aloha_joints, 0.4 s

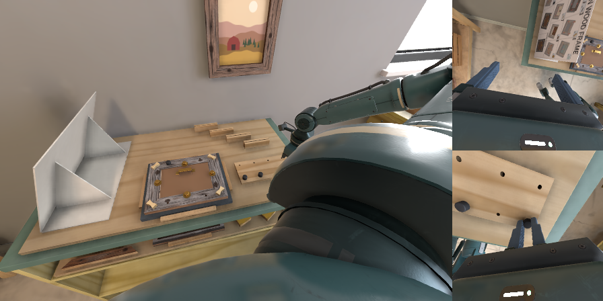R joints 40 112 -78 112 94 -51 3, 224 -541 42, 0 0 -100, -4 -100 0, 16. L joints 112 35 -79 59 96 -99 -6, 596 253 414, 29 -19 -94, -56 -83 -1, 110. Torso joints 447. Base. Head -45 42. Camera 88 -59 522, 52 -53 -67, -71 -71 0
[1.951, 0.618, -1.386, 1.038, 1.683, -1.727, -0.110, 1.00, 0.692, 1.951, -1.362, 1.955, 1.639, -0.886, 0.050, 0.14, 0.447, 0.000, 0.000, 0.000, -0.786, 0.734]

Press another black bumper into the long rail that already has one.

[1.950, 0.617, -1.387, 1.036, 1.683, -1.727, -0.111, 1.00, 0.706, 1.944, -1.248, 1.994, 1.644, -1.003, 0.116, 0.00, 0.447, 0.000, 0.000, 0.000, -0.784, 0.734]
